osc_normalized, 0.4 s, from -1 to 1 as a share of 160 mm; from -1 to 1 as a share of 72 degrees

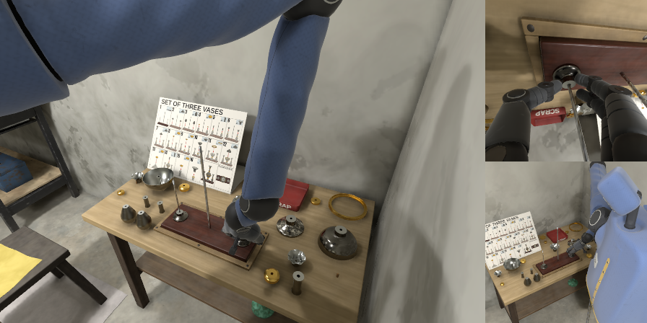R 144 -761 779, 40 -34 -85, 84 50 20, 24, tips 0 -19 175, 15 25 177, -15 30 178. Base. Camera -375 -378 1493, 67 -50 -54, -61 -79 -2

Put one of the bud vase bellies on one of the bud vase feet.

[-0.009, 0.025, 0.010, 0.000, 0.000, 0.000, 0.45, 0.000, -0.087, 0.010, 0.000, 0.048, 0.003, 0.000, 0.024, 0.001, 0.000, 0.000, 0.000]
